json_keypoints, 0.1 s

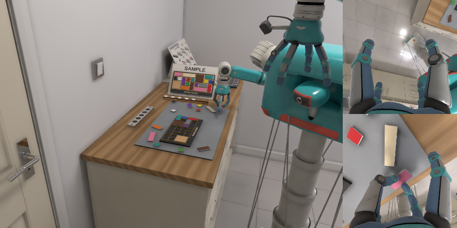R -81 -540 61, 0 0 -100, -52 86 0, 13, tips 0 -12 123, 77 0 121, 0 14 122, -80 0 120. L 480 58 501, 0 0 -100, 0 -100 0, 126, tips 0 73 123, 73 0 123, 0 -73 123, -73 0 123. Base. Camera 1136 318 695, -62 -65 -43, -73 69 2
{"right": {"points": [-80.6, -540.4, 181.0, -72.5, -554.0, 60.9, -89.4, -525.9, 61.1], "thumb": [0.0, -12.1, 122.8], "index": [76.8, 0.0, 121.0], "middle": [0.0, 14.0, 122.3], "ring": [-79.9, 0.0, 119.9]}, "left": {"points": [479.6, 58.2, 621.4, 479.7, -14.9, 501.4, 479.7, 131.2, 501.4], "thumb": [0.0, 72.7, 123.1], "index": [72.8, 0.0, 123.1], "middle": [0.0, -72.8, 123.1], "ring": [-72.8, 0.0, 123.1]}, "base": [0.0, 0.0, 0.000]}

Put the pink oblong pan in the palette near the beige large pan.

{"right": {"points": [-31.9, -538.8, 180.9, -27.0, -547.0, 60.9, -37.5, -529.5, 61.0], "thumb": [0.0, -4.9, 119.2], "index": [76.2, 0.0, 121.2], "middle": [0.0, 3.5, 117.1], "ring": [-77.4, 0.0, 121.2]}, "left": {"points": [480.2, 58.1, 621.1, 480.2, -14.9, 501.1, 480.2, 131.2, 501.2]}}
